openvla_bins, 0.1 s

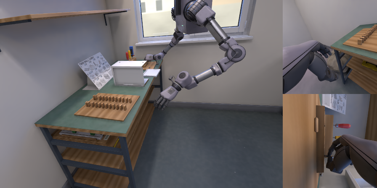R 54 -422 1986, -38 9 92, -93 -8 -37, 0, tips 15 38 108, 21 52 109, 5 45 64, -12 42 58, -28 39 52. L 120 65 1000, -33 78 54, 69 -19 70, 65, tips 15 -6 124, 24 -87 125, 5 -87 125, -14 -86 122, -36 -87 109. Base. Camera 1417, -11 -88 -47

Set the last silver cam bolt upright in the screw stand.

128 129 128 128 128 128 0 128 128 128 128 128 128 128 128 128 128 128 128 128 128 128 128 128 128 128 128 128 173 128 128 128 128 128 128 128 128 128 128 128 128 128 128 128 128 128 128
